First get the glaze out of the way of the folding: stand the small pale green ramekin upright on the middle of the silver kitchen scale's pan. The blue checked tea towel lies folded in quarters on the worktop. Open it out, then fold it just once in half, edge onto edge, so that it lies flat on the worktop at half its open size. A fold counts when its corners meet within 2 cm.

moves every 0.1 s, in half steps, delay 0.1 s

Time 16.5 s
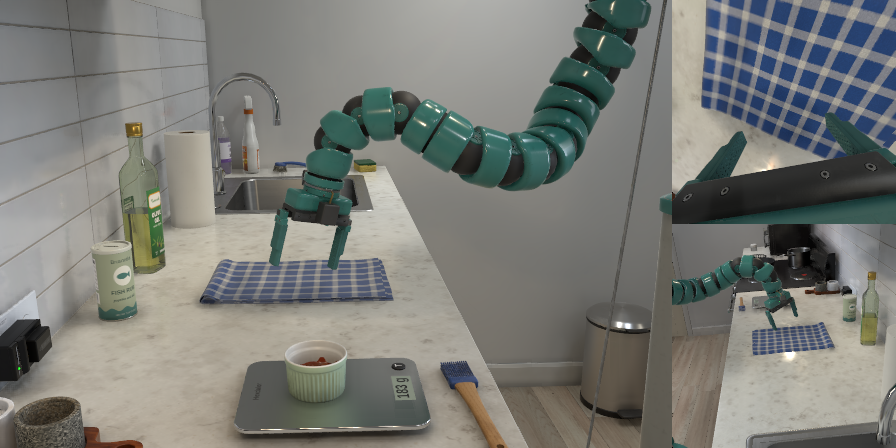C514 R484592535475597496585524547110e553541526

R486508565495534496500e473506545
R490506553496526498500e480504538
R496504537498518497500
R500500517499510498500
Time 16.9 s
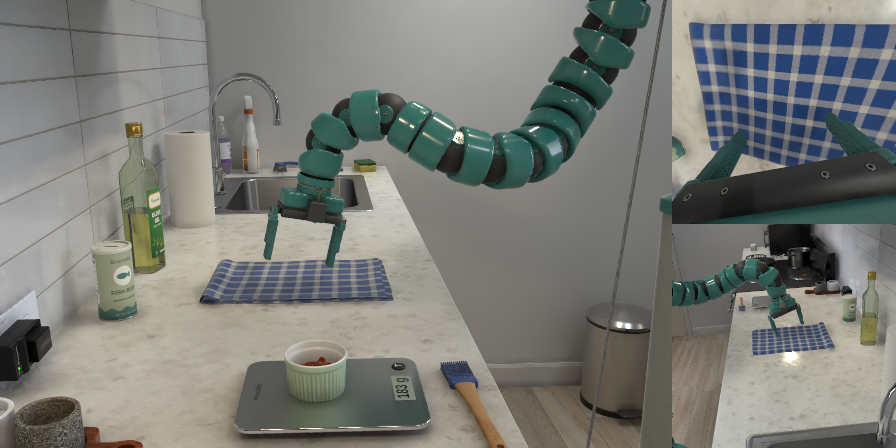C514 R481594546477597498593523528110e548542534

R502498506
hold
hold
R502506499502500492500
R502514499502500484500
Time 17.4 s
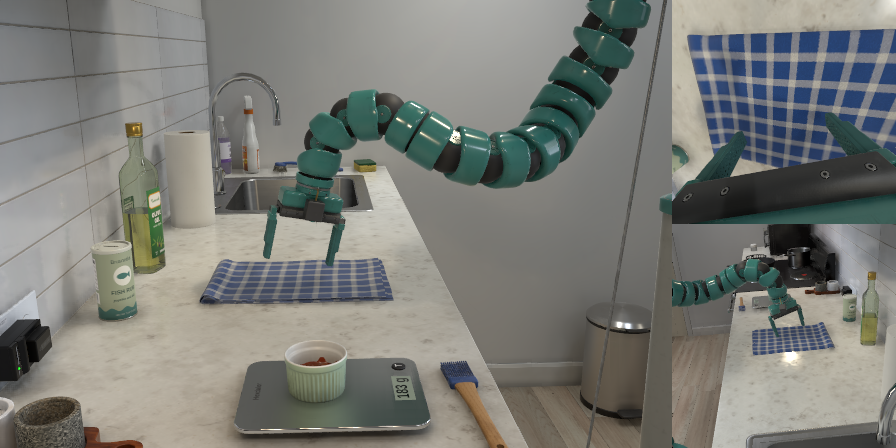C514 R481594547478597498594522527110e547542535

R500520500503500476500
R503526501503500472500
R504524502503500476500
R506524501502500484500e469486543
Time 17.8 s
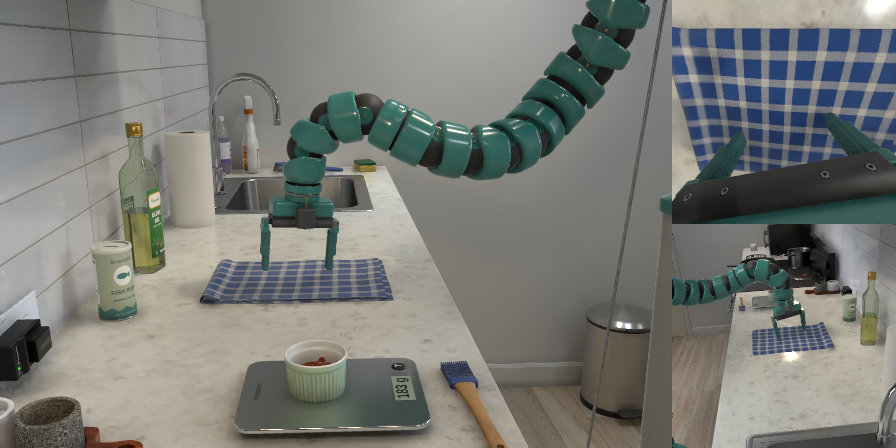C514 R480599547495600500596505527110e538539544

R504518499500500493500e484492530
R506514498e492498520
R504508499e499500513
Re496502508
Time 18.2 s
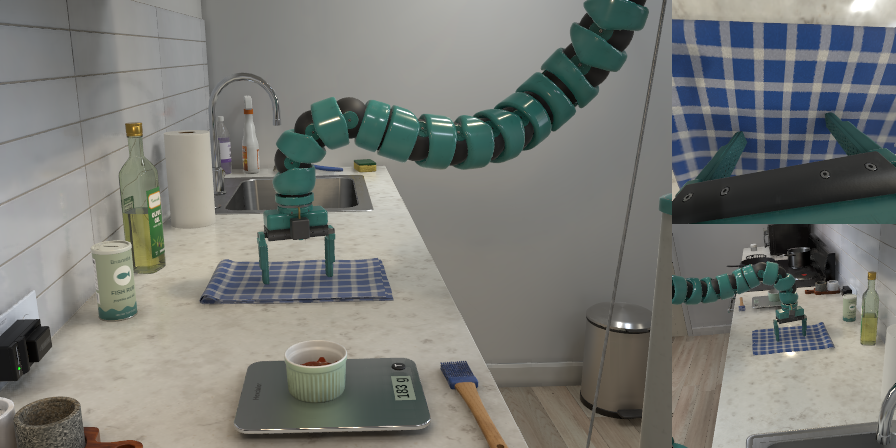C514 R481603547500600501596500527110e536538547

hold
hold
hold
R505504511500490500500
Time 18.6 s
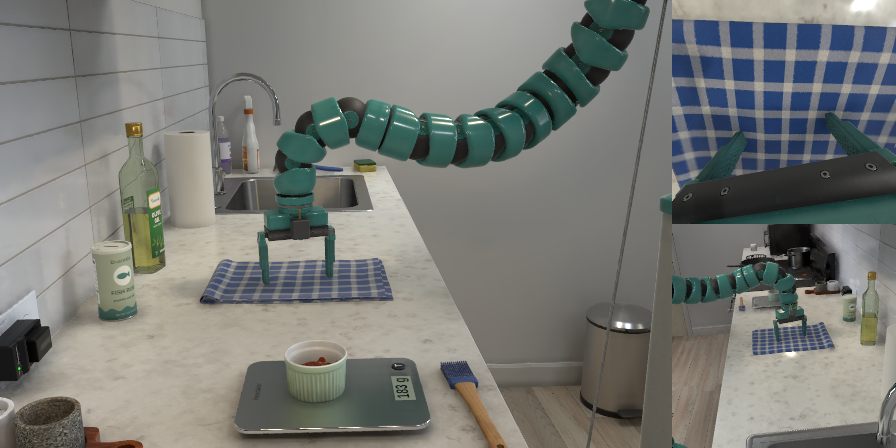C514 R481603547500600500596500527110e536538548

R507504522500478500500
R509502535500470500500
R512502543500464500500
R514504549500460500500
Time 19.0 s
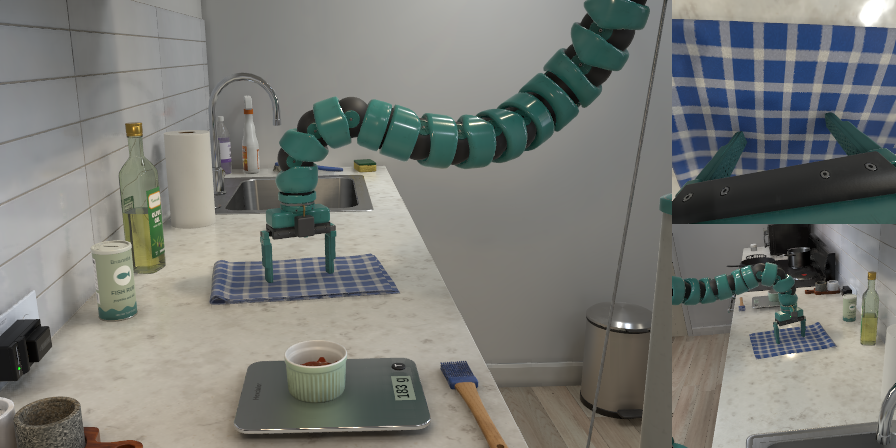C514 R482603553500600500589500545110e537539550

R515504548500460500500
R515502548500460500500
R518502548501460502500
R521504549501460502500
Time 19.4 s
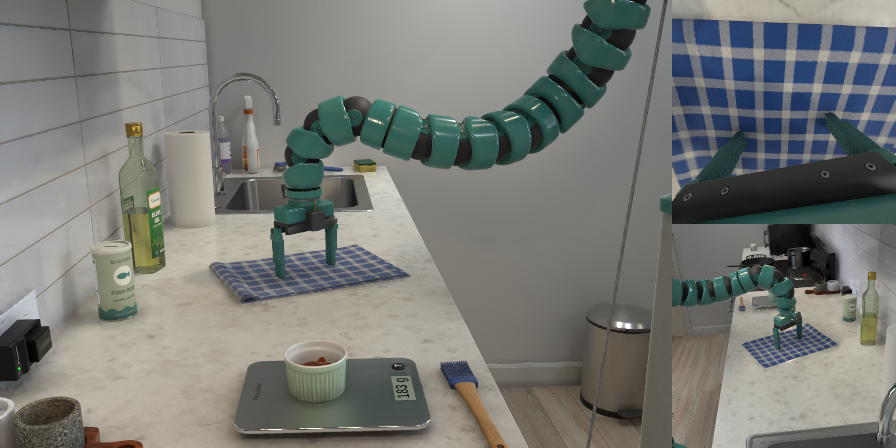C514 R485603562500600500573500568110e539539553

R524504546502460499500
R524504546502458499500
R525502548500458500500
R528502549500460500500
